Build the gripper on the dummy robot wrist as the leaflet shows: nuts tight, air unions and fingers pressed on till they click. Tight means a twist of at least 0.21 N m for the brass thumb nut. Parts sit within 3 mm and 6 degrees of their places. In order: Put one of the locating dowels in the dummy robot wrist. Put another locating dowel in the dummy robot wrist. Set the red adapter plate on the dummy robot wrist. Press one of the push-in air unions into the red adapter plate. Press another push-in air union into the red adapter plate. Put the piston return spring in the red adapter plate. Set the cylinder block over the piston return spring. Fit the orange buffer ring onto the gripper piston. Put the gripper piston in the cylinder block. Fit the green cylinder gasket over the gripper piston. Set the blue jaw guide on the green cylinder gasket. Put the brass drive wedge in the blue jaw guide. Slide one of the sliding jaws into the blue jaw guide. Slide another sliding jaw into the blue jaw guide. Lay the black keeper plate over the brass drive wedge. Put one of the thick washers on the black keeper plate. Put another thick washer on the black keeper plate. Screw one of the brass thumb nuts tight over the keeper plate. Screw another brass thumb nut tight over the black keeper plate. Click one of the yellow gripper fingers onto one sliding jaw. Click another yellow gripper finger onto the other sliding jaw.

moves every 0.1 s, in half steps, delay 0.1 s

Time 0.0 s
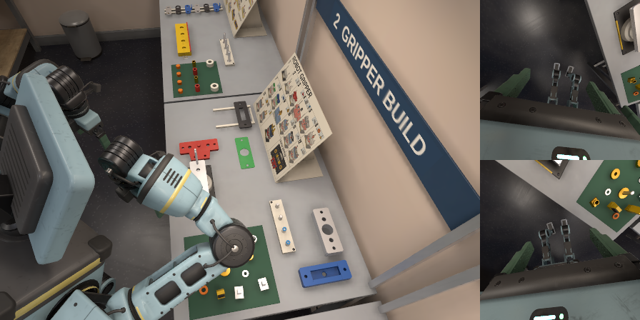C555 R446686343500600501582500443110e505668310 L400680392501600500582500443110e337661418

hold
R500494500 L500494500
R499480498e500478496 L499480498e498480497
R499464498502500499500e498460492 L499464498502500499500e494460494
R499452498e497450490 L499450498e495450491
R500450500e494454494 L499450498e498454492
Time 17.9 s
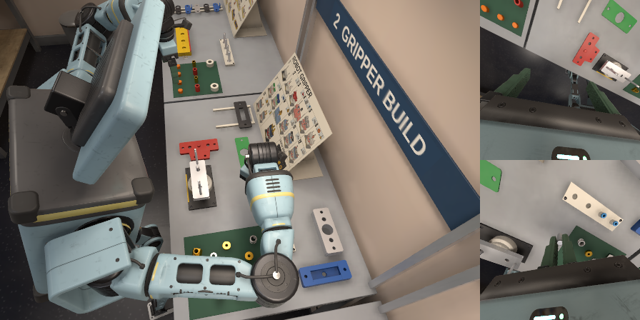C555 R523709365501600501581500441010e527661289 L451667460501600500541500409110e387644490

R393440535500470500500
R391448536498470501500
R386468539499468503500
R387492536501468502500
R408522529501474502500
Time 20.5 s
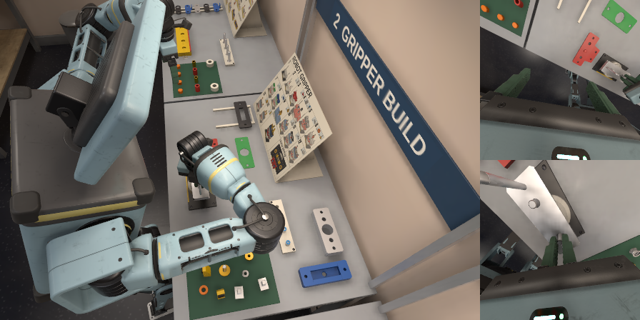C555 R478723380501600500598499482010e523666318 L451667460501600500541500409110e387644490

hold
R500502500
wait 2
R500500500500500500514
R500500500500500500510
hold
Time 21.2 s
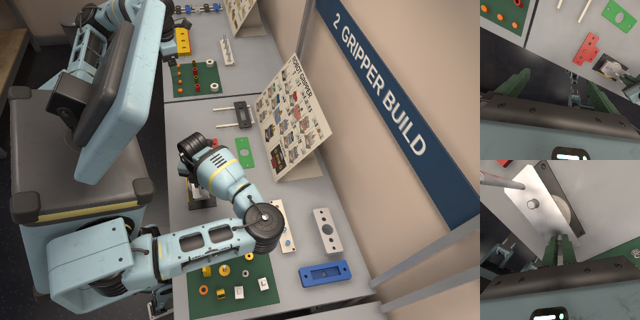C555 R478724380501600500598499482011e523667318 L451667460501600500541500409110e387644490

hold
hold
hold
R500482500 L507512489500466500500
R500462500 L516526476500434500500e512494500
R501440502 L520532472500422500500e515488498
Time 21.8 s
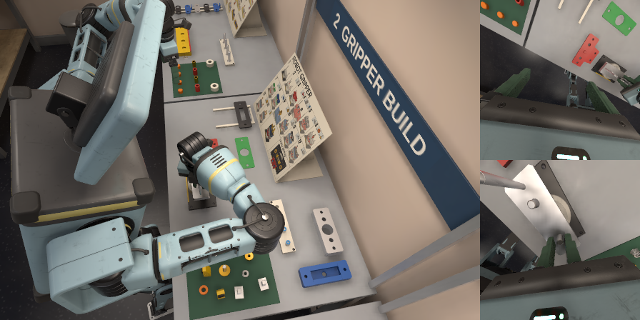C555 R478723380501600500598499482020e523666318 L451668459501600500550500413110e388644490

R506422499500502500500 L520530472500422500500
R522412490500508500500 L519530473500422500500
R546412480500516500509 L519530473500422500500
R575442465498526501500 L519530473500422500500
R598478454498534501500 L520530472500420500500e524492497
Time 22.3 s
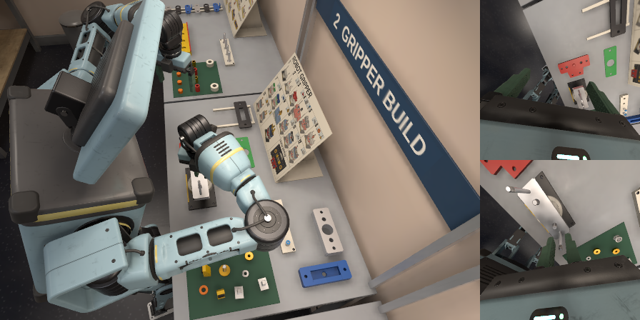C555 R483702378501600501597499476023e525655313 L457677451500600501595500469110e393642490

R609504449500538500500 L520530472499420498500e523490496
R609518449500538500500 L519528473499422498500
R603534451500536500500 L517528474500422500500
R597550452499534498500 L519530473500422500500
R596558455499532498500 L520530472500422500500e532494495
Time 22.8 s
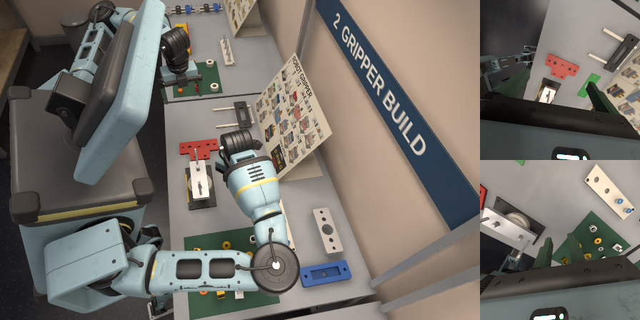C555 R511703365500600501584500445029e527657290 L462685444500600500591499541110e400641489

R596560455500532500500 L520528474500422500500e529492494
R595558456502534499500 L518530475500422500500e532490491
R592560455499534498500e492520463 L519530473500422500500
R587556458499530498500 L519528473499420498500
R578550463501526497500 L519530473499422498500
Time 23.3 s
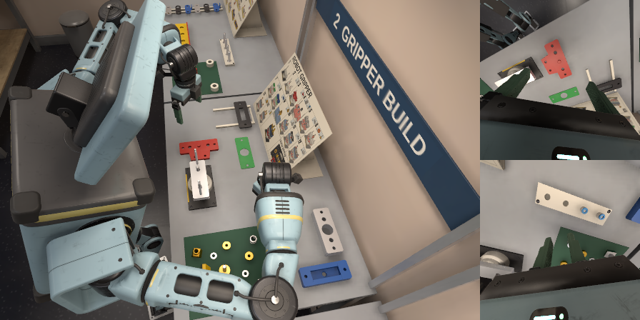C555 R537719352500600500563500422029e525664276 L467693437500600500540500592110e409639487

R555546472500520500500 L516536476500430500500
R536530483500512500500 L514530480500442500500
R517516493 L507518489500466500500
R504504500501502497500 L502508496
R498500501
